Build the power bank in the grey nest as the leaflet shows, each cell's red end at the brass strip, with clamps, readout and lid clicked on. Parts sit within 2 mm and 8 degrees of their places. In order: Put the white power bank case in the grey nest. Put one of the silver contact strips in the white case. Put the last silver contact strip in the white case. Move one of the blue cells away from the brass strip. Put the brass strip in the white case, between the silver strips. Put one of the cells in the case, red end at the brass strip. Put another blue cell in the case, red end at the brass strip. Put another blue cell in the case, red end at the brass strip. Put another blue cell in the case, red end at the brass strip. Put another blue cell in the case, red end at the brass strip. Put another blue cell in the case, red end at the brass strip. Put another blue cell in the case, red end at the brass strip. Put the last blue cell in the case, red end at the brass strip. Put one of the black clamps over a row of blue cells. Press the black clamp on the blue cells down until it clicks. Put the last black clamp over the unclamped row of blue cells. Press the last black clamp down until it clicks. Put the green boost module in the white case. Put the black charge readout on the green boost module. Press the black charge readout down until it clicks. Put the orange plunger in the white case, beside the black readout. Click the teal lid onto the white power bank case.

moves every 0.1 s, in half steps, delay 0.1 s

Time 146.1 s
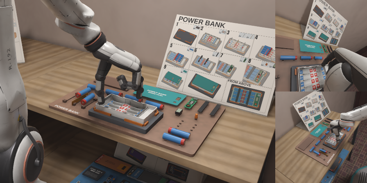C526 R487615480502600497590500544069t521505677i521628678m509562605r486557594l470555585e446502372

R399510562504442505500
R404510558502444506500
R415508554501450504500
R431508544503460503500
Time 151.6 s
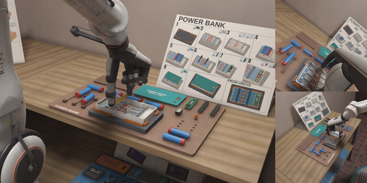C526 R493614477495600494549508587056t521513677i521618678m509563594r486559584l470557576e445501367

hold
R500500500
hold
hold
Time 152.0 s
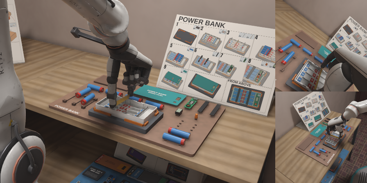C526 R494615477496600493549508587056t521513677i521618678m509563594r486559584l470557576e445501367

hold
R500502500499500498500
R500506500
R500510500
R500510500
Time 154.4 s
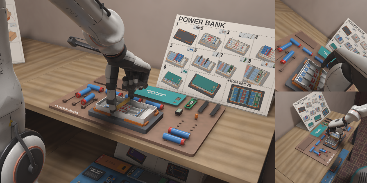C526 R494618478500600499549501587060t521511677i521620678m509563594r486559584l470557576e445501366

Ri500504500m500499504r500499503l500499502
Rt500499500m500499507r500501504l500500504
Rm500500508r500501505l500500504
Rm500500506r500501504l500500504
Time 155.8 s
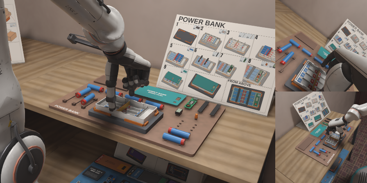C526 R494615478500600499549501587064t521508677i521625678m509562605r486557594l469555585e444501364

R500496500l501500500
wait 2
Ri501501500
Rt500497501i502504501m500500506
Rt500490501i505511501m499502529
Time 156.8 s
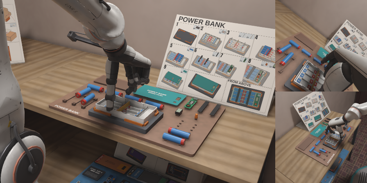C526 R494614478500600499549501587120t521488676i530643678m507614676r486557594l470555585e444501364

Rm501521499
Ri501502500
Rm501504500
hold
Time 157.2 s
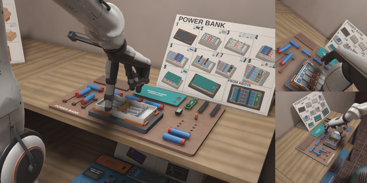C526 R494614478500600499549501587136t521485675i533649677m508648677r486557594l470555585e444501364

hold
hold
R502496499t500506501i500496501m500497500
R502492499t500512501i500490501m500492500
R503492501t500515501i500487501m500488500
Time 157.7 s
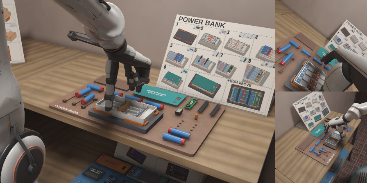C526 R494614478500600499549501587132t521491676i533643678m509646678r486557594l470555585e444501364

R504496501t500512500i500489500m500488500
R507500502t500512500i500490500m500488500
R508500504t500513500i500490500m500488500
R510498503t500514500i500490500m500488500
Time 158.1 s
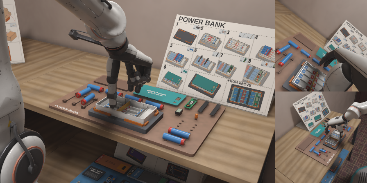C526 R495613479500600499549501587099t521508677i533628678m509630678r486557594l470555585e445501365

R512498504t500512500i500490500m500488500
R513498506t500510500i500490500m500488500
R513500506t500509500i500489500m500488500
R515500505t500508500i500489500m500488500
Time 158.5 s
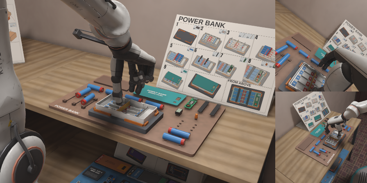C526 R498613480500600499549501587070t521522677i533614678m509614678r486557594l470555585e446501367

R517500507t500508500i500488500m500488500
R518498508t500509500i500487500m500488500
R518498508t500509500i500487500m500488500
R518498508t500509500i500487500m500488500
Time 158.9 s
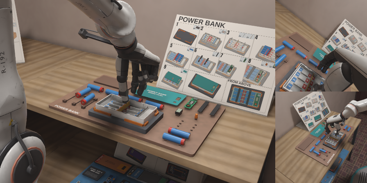C526 R502613482500600499549501587044t521533677i533598679m509598678r486557594l470555585e447502370

R518498508t500510500i500493500m500495500
R518500508t501500500i500498500
R520500508t500503499i500496499m500497499r500500499l500500499
R518498508t500502500i500498500m500497500r500499500l501500500
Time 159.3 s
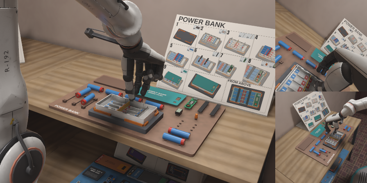C526 R506613484500600499549501587031t522539677i533591678m509592678r486557593l470555584e449502373

R518500508t500502500i500498500m500499500l501500500
R517502507t500504499i500498499m500499499r500500498l500500498
R518500508t499500500i500500499m500499500r499500500l499500500
R518500508t500503500i500499500m500498500r500500499l500500499
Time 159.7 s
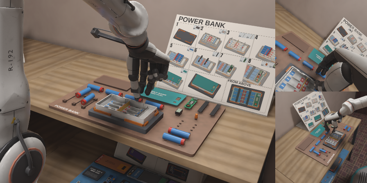C526 R509614486500600499549501587024t521543676i533587677m509589677r486557592l470555583e451502376

R518502508t500503500i500499500m500498500r500501497l501501497
R518502508r500500496
R517502507t500499500i500502500m500501500r500500502l500500502
R517502507r500500503l500500503
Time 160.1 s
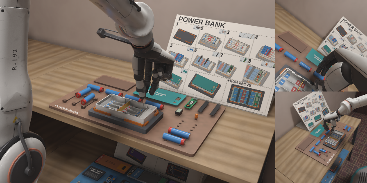C526 R513614488500600499549501587021t521545676i533587677m509588677r486557590l470556581e453503379

R517502507r500500503
R512502504r500500501l500500501
hold
hold
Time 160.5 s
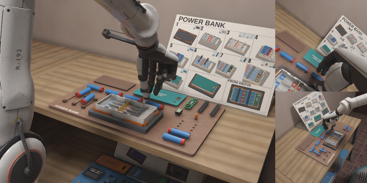C526 R516615489500600499549501587024t521544676i533589678m509589678r486557593l469556584e455503381

hold
R505500502
R510502505
R515504505
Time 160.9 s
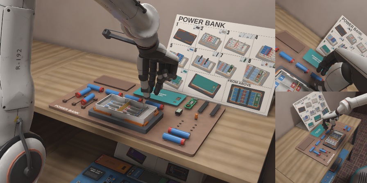C526 R517615490500600499549501587024t521544676i533589678m509589678r486557593l469556584e455504382

R513504506
R510504505
R510502503
R508502504
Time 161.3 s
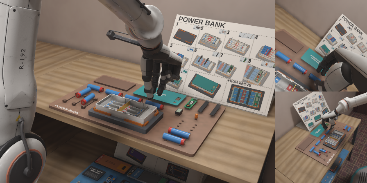C526 R520616491500600499549501587024t521544676i533589678m509589678r486557593l469556584e457504384

R507504502
R504504501
R504504499
R502504499
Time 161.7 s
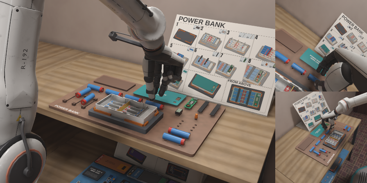C526 R521617492500600499549501587024t521544676i533589678m509589678r486557593l469556584e458505385

hold
R499504498
R499504498
R499504498
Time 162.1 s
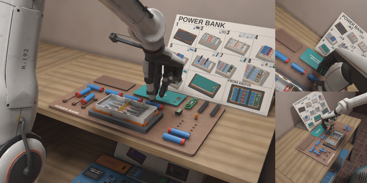C526 R521619492500600499549501587024t521544676i533589678m509589678r486557593l469556584e458505386

R499502498
R499504498
R499504498
R500504500
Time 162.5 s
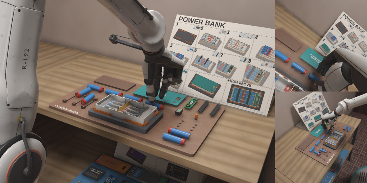C526 R521620492500600499549501587024t521544676i533589678m509589678r486557593l469556584e459505386

hold
R499500498
R499500498
R499502498
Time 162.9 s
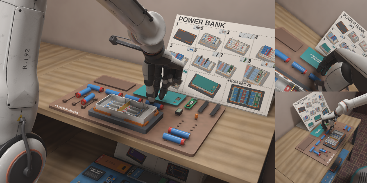C526 R521620492500600499549501587024t521544676i533589678m509589678r486557593l469556584e459505386

hold
R499500498
hold
R499500498
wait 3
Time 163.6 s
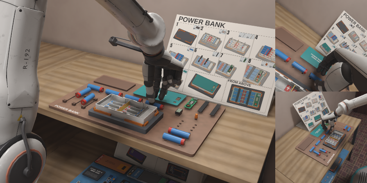C526 R521621492500600499549501587024t521544676i533589678m509589678r486557593l469556584e459505387

R499502498
R499506498
R499510498
R499514498
R499516498
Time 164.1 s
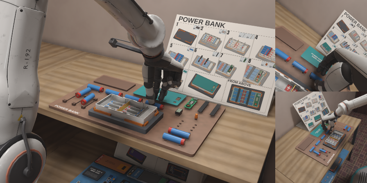C526 R521623492500600499549501587024t521544676i533589678m509589678r486557593l469556584e460505388

R499516498
R499512498
R499508498
R499504498
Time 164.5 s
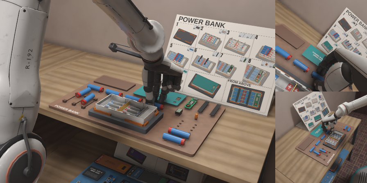C526 R521626492500600499549501587024t521544676i533589678m509589678r486557593l469556584e461506389

hold
Rt500503500i500499500m500499500
Rt501509498i500496499m500496499r500501497l501500497
Rt502516496i499492498m499493497r500500496l501501496
Rt502517495i499492498m499492497r500500496
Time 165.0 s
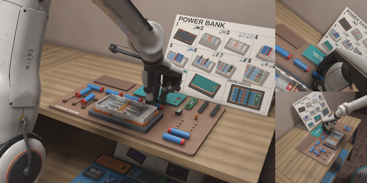C526 R521627492500600499549501587017t522549675i533587677m509587677r486557592l470556583e461506389

Rr500500496l501501496
Rr500500496
Rt501513496i499494498m500494498r500501496l500501497
Rr499501496l500501497
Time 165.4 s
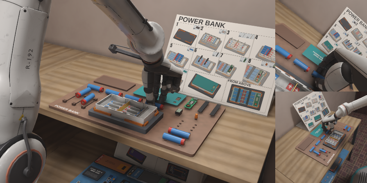C526 R521627492500600499549501587013t522551675i533585677m508585676r486557586l470557578e461506389

Rr499501496l500501497
Rr500501496l500501497
hold
R502496499i499494498r500502498l500501498
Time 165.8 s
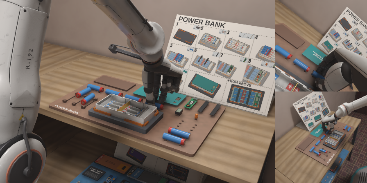C526 R521627492500600499549501587013t522551675i533585677m509585676r486558582l469559574e461506389

R499486498
R494470496
R473454490494500502500r499502499
R451444481489502504500
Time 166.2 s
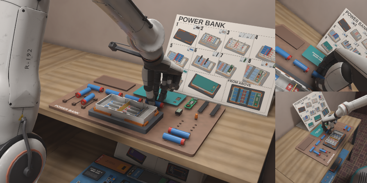C526 R520623491500600499549501587013t522551675i533585677m509585677r486560580l469560573e458505386

R428446471482502504500
R412458461476500504500
R404476458474500505500
R405492460474500505500
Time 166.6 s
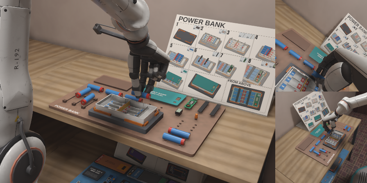C526 R503613484497599485550514585013t522551675i533585677m509585677r485561580l469560573e450502377

R412502461475500507500
R422506466477500506500
R445510477484500504500
R470510487491500503500
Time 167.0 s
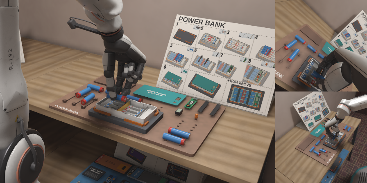C526 R486613476495595470550528582013t522551675i533585677m509585677r485561580l469560573e448502374

R489508493
hold
hold
hold
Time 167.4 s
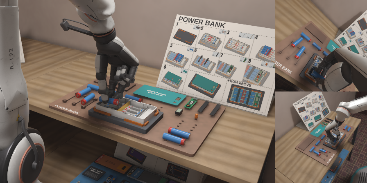C526 R483614475493594467550531581013t522551675i533585677m509585677r485561580l469560573e448502375

R498504501497500499500
R496510501496500495500
R498514501
R499514498
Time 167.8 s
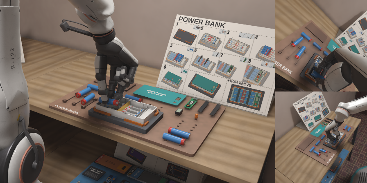C526 R483616475495594466550532580013t522551675i533585677m509585677r485561580l469560573e448502377

R499510498
R498504501
R498500501
R498500501
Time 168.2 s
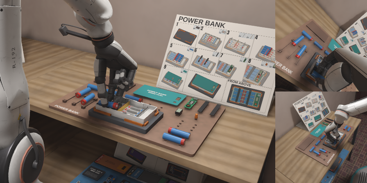C526 R483618475495594466551532580013t522551675i533585677m509585677r485561580l469560573e448502378

R499500498503500503500
R501500497505500509500
R505500496505500509500
R505502496505500507500t500510497i499495499m500495499
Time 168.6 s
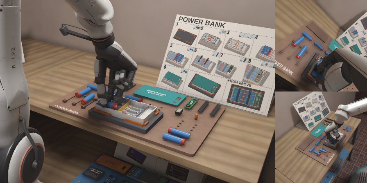C526 R482618475492594468549532581013t522551675i533585677m509585677r485561580l469560573e449502377

R503500497504500505500t500503499i500498499m500498499
Rt500501500i500499500m500499500
Rt500501500
Rt500501500i500499500m500499500
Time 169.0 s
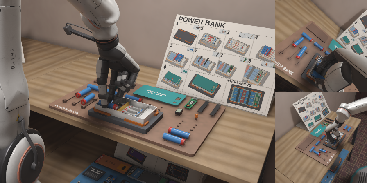C526 R483619475489595470548532582015t522549675i533585677m509585677r485561580l469560573e449502376

hold
Rt500502499m500499499
R499498498
R499490498t500503499
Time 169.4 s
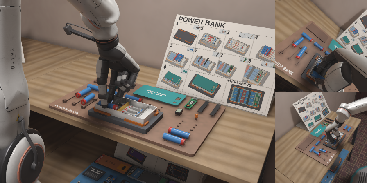C526 R483619475489595470548532582015t522549675i533585677m509585677r485561580l469560573e449502376

R501478497
R509468495506500498500m500498499
R518466491513500495500t501500500m500499500r501500500l499500500
R533474486526500491500t500497501i500501500m500502501r501497504l500497504
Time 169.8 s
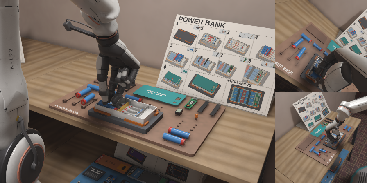C526 R484614475490596473549529583011t522552675i533585677m509584676r485561580l469560573e447502371

R546488481536500487500t500495502i500502501r500498504l500498504
R544496480535500490500m500503501r499497509l502498507
R533498484526500491500t500497501r499500506
R518500491t500498500i500501500r500499504l501500504
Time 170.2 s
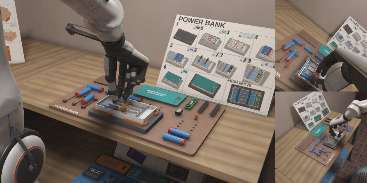C526 R493612473498600496550505587018t522547676i533587678m509587677r486558587l469557579e442502359

R508500497504500499500r500500503l500500502
Rr500500503l500500502
Rr500500503l500500502
R499500498r500500503
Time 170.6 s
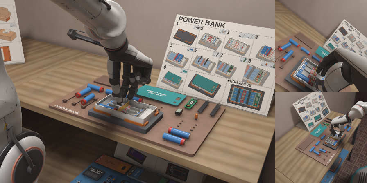C526 R495612472499600499550501587020t521546676i533587678m509587677r486558591l469557582e442502359

R499504498r500499502l501499501
R500508500l501499501
R500512500
R499514498l501499501
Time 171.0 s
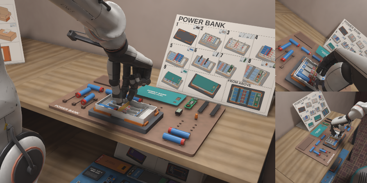C526 R495613473499600499550501587020t521546676i533587678m509587677r486557594l470556584e442502360

R499512498
R500510500
R500506500
R498504501
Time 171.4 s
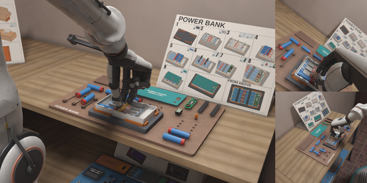C526 R494616473499600499550501587020t521546676i533587678m509587677r486557594l470555585e443502361

R496502501
R494502502
R494502502
hold
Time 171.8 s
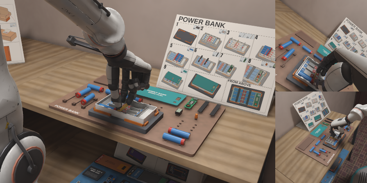C526 R494616473499600499550501587020t521546676i533587678m509587677r486557594l470555585e443502361

R499494498
R501486497
R504482499
R504486499
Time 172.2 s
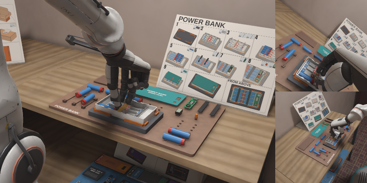C526 R493615473499600499550501587020t521546676i533587678m509587677r486557594l470555585e442502360

R501492497
hold
hold
R500498500
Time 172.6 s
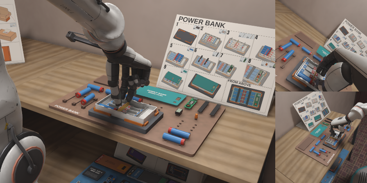C526 R494613473499600499550501587020t521546676i533587678m509587677r486557594l470555585e442502359

R501498502t500498500i500502500m500502500
R498496511
R495492527
R489492553
R484498574
